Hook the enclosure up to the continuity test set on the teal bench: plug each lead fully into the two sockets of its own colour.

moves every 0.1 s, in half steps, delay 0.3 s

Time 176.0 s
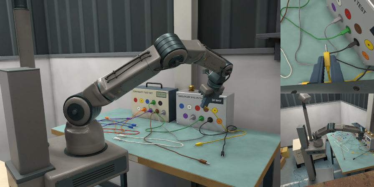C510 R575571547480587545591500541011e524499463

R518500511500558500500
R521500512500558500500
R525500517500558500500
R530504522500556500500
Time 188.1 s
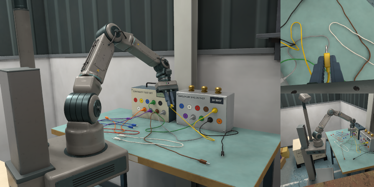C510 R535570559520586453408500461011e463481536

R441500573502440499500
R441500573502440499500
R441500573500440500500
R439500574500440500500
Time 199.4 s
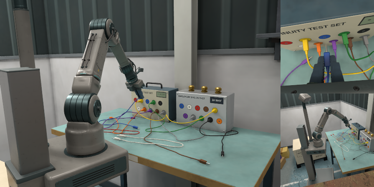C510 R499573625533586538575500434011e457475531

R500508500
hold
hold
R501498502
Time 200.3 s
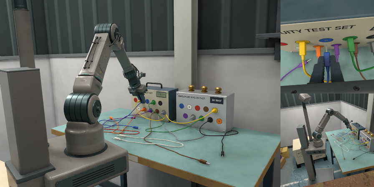C510 R501580628531586539579499438011e462480535

R505500506
hold
hold
R509500509
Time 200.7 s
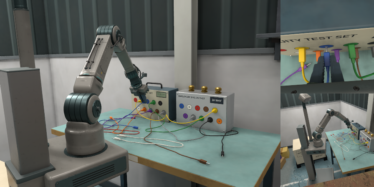C510 R504580630531586539579499438011e464482537

R515500518
R516500521
R516500521
R515500519
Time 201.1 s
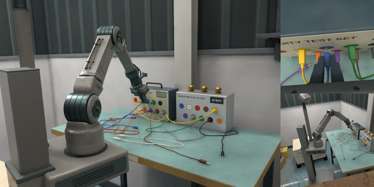C510 R504580631531587539579499438011e464482538

hold
hold
R503498507
R496498500
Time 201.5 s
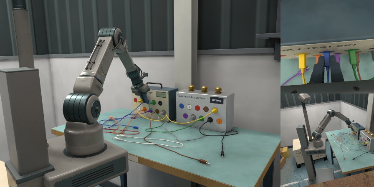C510 R505580632531587538578499438011e466484539

R495498498
R497498497
hold
hold
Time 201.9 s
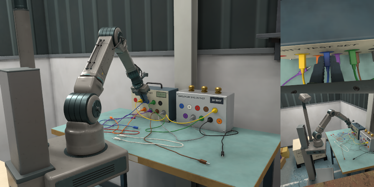C510 R505580632531587539579499438011e465483538

R499498498500500500510
R499498498501500502509
hold
hold
hold
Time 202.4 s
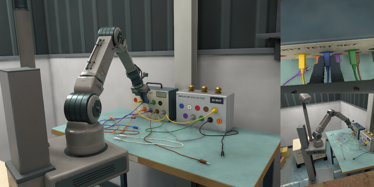C510 R505580632531586539579500438016e465483538

hold
hold
R493478490
R481456478499502498504
R469450461500512500500
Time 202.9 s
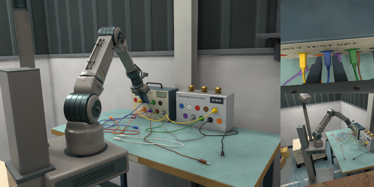C510 R505580632531586540579500438020e465483538

R462462451500524500500
R464480450498536501500e444472479
R468492453498546501500e445486494
R474500457499554498500e445496505
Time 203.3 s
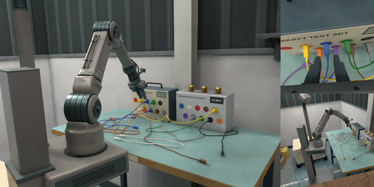C510 R500572626533586538575500433024e461477533

R476502462499558498500e450504512
R480502465500558500500
R483500468500558500500
R481502469498558501500
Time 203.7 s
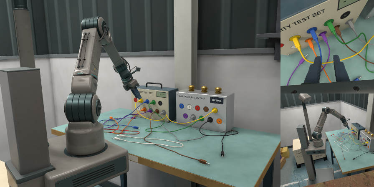C510 R494570616545586523546500411024e449473530

R479506468498558501500
R477512464500558500500
R474520461500558500500
R471534460500552500500
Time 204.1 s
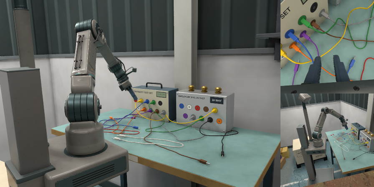C510 R490571609550587502504500400024e441476534

R471548460499542498500
R473560460498532501500
R481566463500524500500
R493562470500516500500
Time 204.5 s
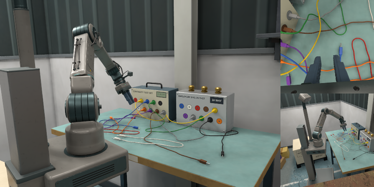C510 R484576600547587482463500407024e437480538

R502550479500508500500
R504528489
hold
hold
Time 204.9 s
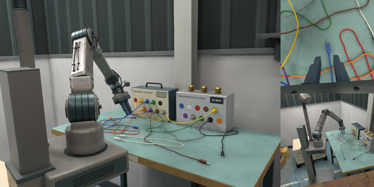C510 R481590593543586474449500414024e434484542

R500500500
R502504499
R508520494500498500500
R518538487500494500500
R526552484500494500500
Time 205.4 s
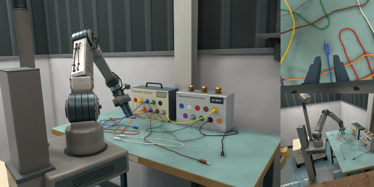C510 R481592592543586474449500414024e434486544

R527558483500494500500
R525552487
R517540490
R508522494
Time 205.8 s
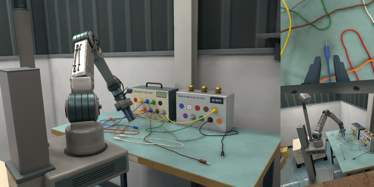C510 R485600590544586476451500413024e435489546

hold
hold
R500502500501500502476
hold
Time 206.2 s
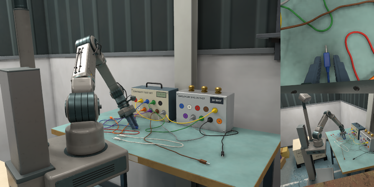C510 R489608588545586476453500412024e436493550

R502502499500500500500
hold
hold
hold
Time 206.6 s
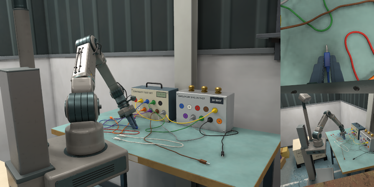C510 R488608588544587477453500412011e436493550

R492478506
R485450511500498500500
R490426511500494500500
R501418506500490500500
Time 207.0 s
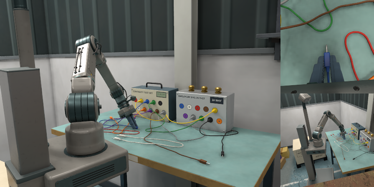C510 R488608588544587476453500412011e436493550

R519420502500486500500
R534424498500480500500
R556422492500468500500
R574420488499454498500
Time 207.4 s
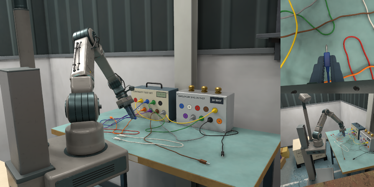C510 R487592590545587479458500409011e435485543

R585436483499446498500
R584456482500442500500
R578476484500444500500
R572490485500446500500
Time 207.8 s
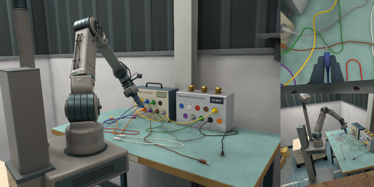C510 R500575588550586493485500401011e441474531

R572498485500446500500
R577498485500444500500
R577500487502446499500
R575500490502448499500e575500462
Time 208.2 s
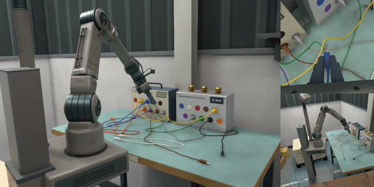C510 R517571585548587513527500404011e451467520

R573500497501454497500e578508464
R571500505503460497500e583514465
R569510511505468496500
R564528515505474496500
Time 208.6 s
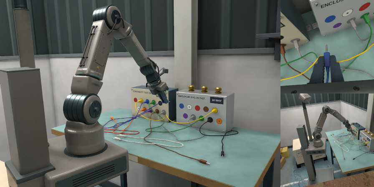C510 R534571583540586532562500422011e466465512

R544542515504484498500
R522544510502494499500
R504532505
R498514501
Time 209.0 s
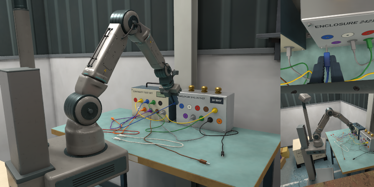C510 R548575586534584542578500438011e484470507

hold
hold
R500498500
R504496505
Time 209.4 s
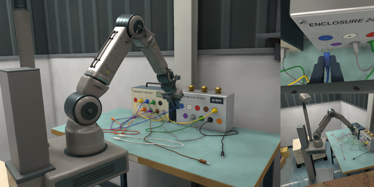C510 R549581587533584543579500439011e490474510

R509492509
R510496513
R511504515
R511504515
R509502511
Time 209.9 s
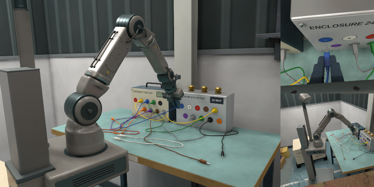C510 R550580588534584543579500439011e490475510

hold
R503498503
hold
hold
